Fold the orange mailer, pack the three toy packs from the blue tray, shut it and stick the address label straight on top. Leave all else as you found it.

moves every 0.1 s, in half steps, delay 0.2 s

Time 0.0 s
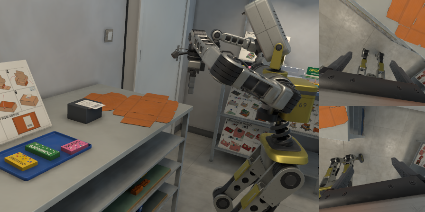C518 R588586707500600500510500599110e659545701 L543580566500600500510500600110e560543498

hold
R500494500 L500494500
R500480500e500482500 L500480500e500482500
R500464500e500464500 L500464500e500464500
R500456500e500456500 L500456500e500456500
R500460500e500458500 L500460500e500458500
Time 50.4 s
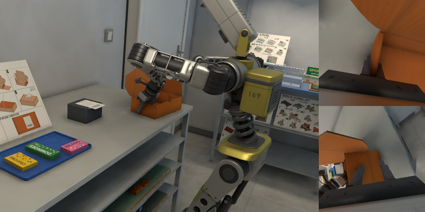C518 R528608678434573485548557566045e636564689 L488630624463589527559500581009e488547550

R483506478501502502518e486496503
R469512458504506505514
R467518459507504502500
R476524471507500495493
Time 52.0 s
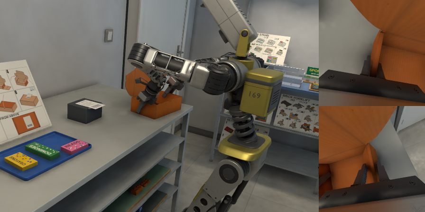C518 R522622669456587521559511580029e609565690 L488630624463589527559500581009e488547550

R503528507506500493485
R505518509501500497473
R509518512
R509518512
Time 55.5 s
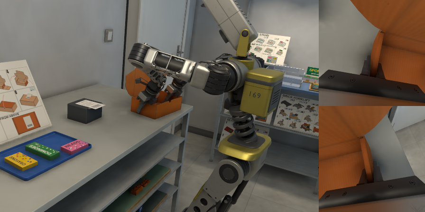C518 R524630671463588528559500581010e606567689 L489630624463589527559500581009e488547550

hold
R498516501501500502518 L497512499501500504519
R498496501 L499494498
R505464496499502498500 L506462493499500498500
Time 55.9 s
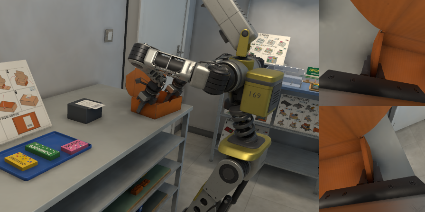C518 R524630671463589528559500580010e606567689 L489630624463589527559500581010e488547550

R514428491495502493500 L512426487495498493500
R526400488489504487500 L518394478491498486500
R533390492485508484500 L517382470489496483500e508434459
R546402515479526484500 L491390448494488485500e504442432
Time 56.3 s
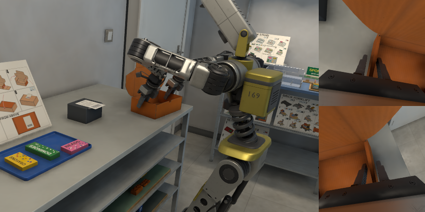C518 R527617669469592523560500580028e608560690 L491616621468592522558501581028e488538545

R559424542474546488504 L463408424500480487503
R563448560473558491500 L443422410503476490500
R563462566476562492500 L432430404505472492505
R561468567479562491500 L429436403506470493500
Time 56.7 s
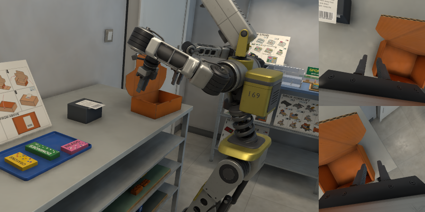C518 R538599677482597514581507558032e616554691 L485595606474595518548496588031e489529527

R560468567481562490503 L429440401506468493503e516502400
R560468567485562489500 L431460402509456490500e518510412
R558470564487560488500 L435484407510442488503e516520423
R544478548490546491500 L440506416512436487500e515526437
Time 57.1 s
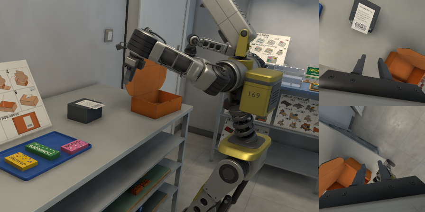C518 R551592691494600505599506514035e625552691 L470583585476595517523489597036e491530504

R529486532495530493500 L446518424512434487504
R515494516498514494500 L449522427512434487500
R505498507 L452522428512434487503
R500500500500500500500 L452522428512434487500
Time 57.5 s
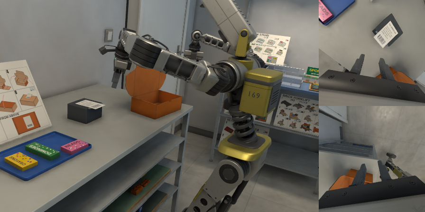C518 R558588699500600500599500489035e628551690 L458585568478596515473479594043e494537492

L452522428510434488504
L452524430511434489500
L452522430511434489503e512514476
L452522428509436490500
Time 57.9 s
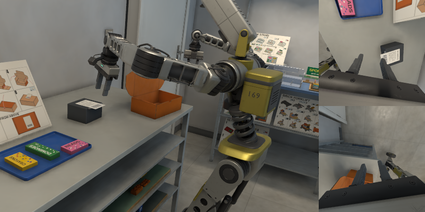C518 R558588699500600500599500488035e628551690 L448590553480597513430477567050e497543485

L452520430509436490504
L452522428509434490500
L452522430509434490503
L452522430509434490500
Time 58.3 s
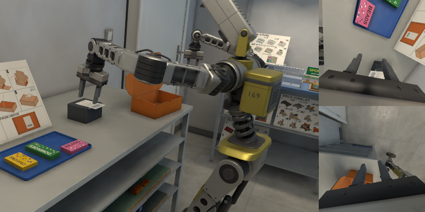C518 R558588699500600500599500489035e628551690 L437595537482598511405480523057e499546481

L452522430509434490504
L452522428508434493500
L452522430508434493503
L452520430507434491500
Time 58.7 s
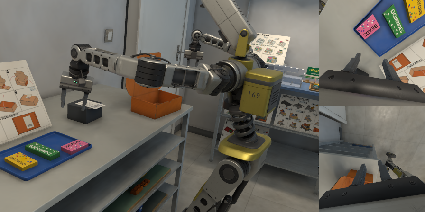C518 R558588699500600500599500489035e628551690 L428599524484598510403487479064e499547481

L452520430505434492503
L454520434506438493500
L458518439505442496500
L466516449503452497500
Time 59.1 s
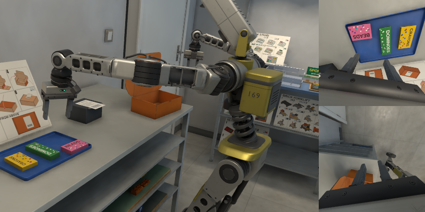C518 R558588699500600500599500489035e628551690 L417604507487599508428496430070e495548486

L473512461503462497500
L483506478501478497500
L495502493500494500503
hold
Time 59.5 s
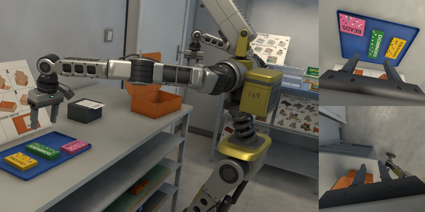C518 R558588699500600500599500489035e628551690 L411606498487599507450500413070e491550493

L499500498
hold
hold
hold
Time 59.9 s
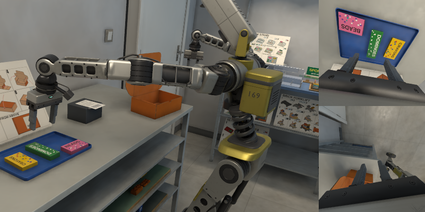C518 R558588699500600500599500489035e628551690 L411607498487599507451499413073e490550494

L499520498
L499544496
L496566495
L495574493
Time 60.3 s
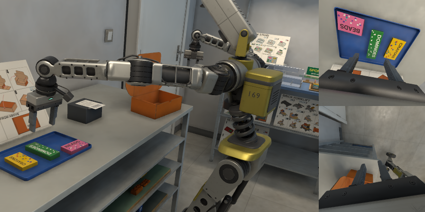C518 R558588699500600500599500489035e628551690 L411611498487599507451499413073e490552494

L497574497
L499566498
L497548499
L499530498
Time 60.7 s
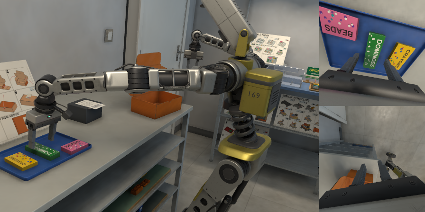C518 R558588699500600500599500489035e628551690 L410627497487599507451500413073e488560497

L500514500
hold
hold
L500500500500500500460
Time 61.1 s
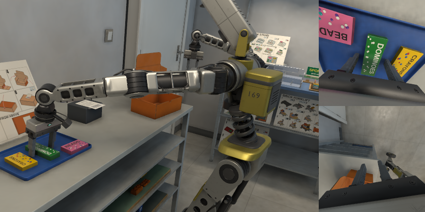C518 R558588699500600500599500489035e628551690 L410631497487599507451499413073e488562499

L500500500500500500460
L500500500500500500473
hold
hold
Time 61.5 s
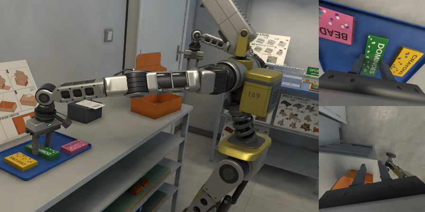C518 R558588699500600500599500489035e628551690 L410631497487599507451499413043e488562499

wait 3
L500478500
L500452500
L503414501
L507392506499502498500
L519408529499512498500
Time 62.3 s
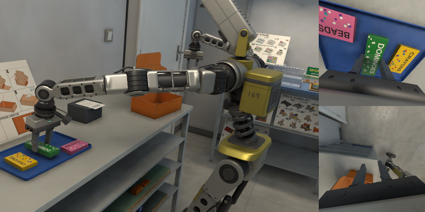C518 R558588699500600500599500489035e628551690 L410624497487599507451499413043e489557496

L535442553497522499500
L546464570497530499500e522470462
L559480589499538496500
L568494607499544496500
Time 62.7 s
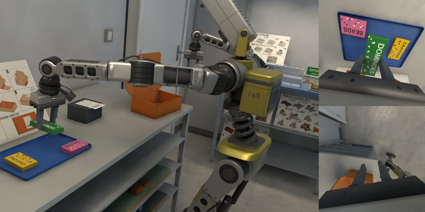C518 R558588699500600500599500489035e628551690 L415606505488599506441498419043e493549488

L572500612497546497500
L572498612499548496500
L572498612499548496500
L573498614499548498500
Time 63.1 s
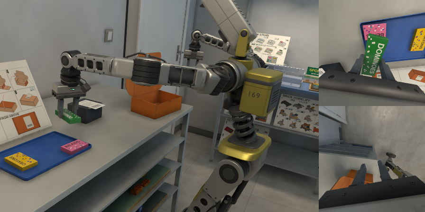C518 R558588699500600500599500489035e628551690 L430605527492599507418498442043e495547485

L575498613501548497500e484484532
L574498611501548497500e481478541
L572498612501548497500
L572498612501548497500
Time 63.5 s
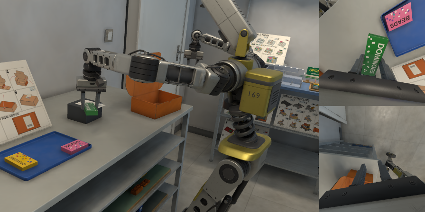C518 R558588699500600500599500489035e628551690 L443604548496600508404498471043e493545489

L571498610501546497500
L571498610501546497500e480486572
L571498610504546499500e483484579
L571496610504546499500e487486584
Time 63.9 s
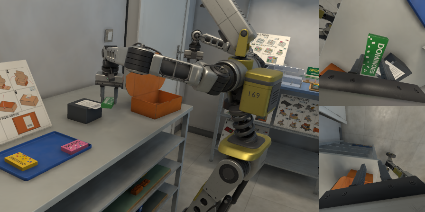C518 R558588699500600500599500489035e628551690 L461604575501600509401500510043e487541506

L573494609504546499500e491490589
L573496609504542499500e497494593
L571498610504538499500e502496597
L572500607504530499500
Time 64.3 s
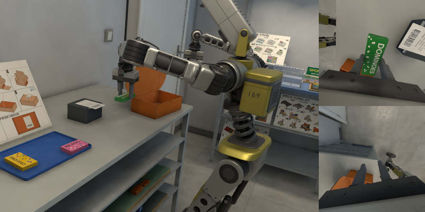C518 R558588699500600500599500489035e628551690 L475603596505599510408501540043e485539520

L574504607504518500500
L577512603
L574520600
L564540585
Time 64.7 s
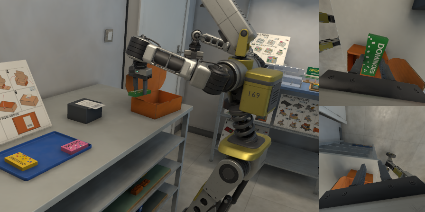C518 R558588699500600500599500489035e628551690 L493604623508599511420500560043e489539548

L539576554e521536562
L515600522e509546535
L501596504
R500500500 L497576499
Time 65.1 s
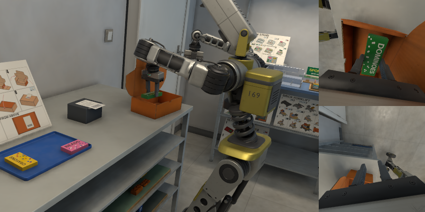C518 R559588699500600500599500489035e628551690 L505616638508599511420500560043e494547563

L497548499500500500500
L499528498
hold
L499504498
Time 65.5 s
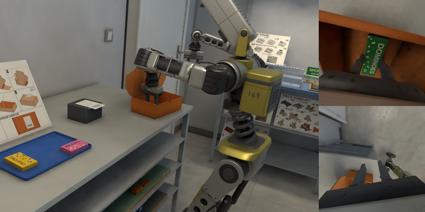C518 R558588699500600500599500489035e628551690 L504631638508599511420500560043e494553564

hold
hold
L500500500500500500500
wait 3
L500500500500500500510
L500500500500500500508
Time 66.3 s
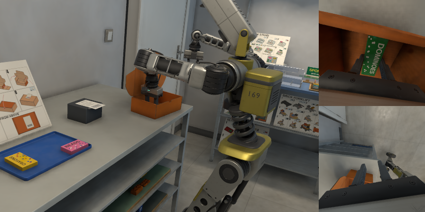C518 R559588699500600500599500489035e628551690 L504631638508599512420499560043e494553564

hold
hold
L500492500
L499462498498500501500
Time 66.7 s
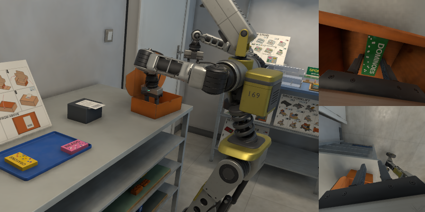C518 R559588699500600500599500489035e628551690 L504631638508599512420499560051e494553564

L496428495
L490402485
L477396468
L452424435
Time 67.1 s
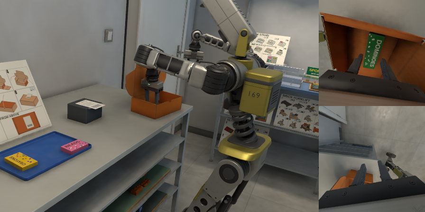C518 R559588699500600500599500489035e628551690 L504620637507599511420499560051e493549563

L431460406
L419482394e471488394
L421488391496500501505e480490396
L424492388493500503500e488494404
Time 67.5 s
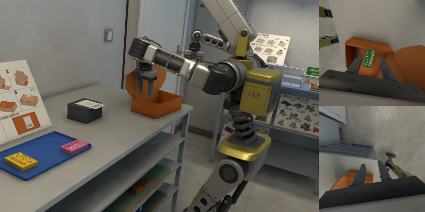C518 R558588699500600500599500489035e628551690 L490606619507599511420499560051e487540542

L423496386489498506506
L422500384488498507500
L425502385488500507506
L427502384486500509500
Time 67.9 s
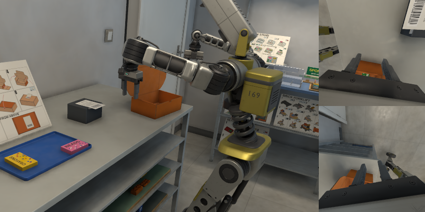C518 R558588699500600500599500489035e628551690 L475604597504600506419499559061e485539526

L426502383485498510506e513502431
L426502383485498510500e515498439
L426502383485498510506
L426502383485498510500
